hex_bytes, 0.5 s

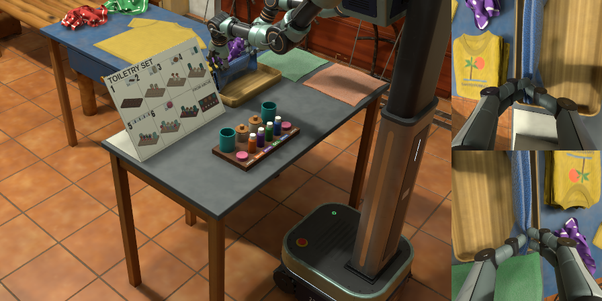R 112 1009 2033, -36 93 0, -71 -28 64, 0, tips 0 -9 143, 12 8 145, -12 9 146. L -22 1010 1886, -3 93 36, 71 27 -65, 0, tips 0 6 143, 12 -2 143, -12 -10 146. Base. Camera 1117, 0 60 80, 100 -1 0

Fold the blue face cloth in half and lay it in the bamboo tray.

7CE6678B686C80D81FFFF8008008008008008008008008007D299E8B77918007E2FFF800800800800800800800800800800800800
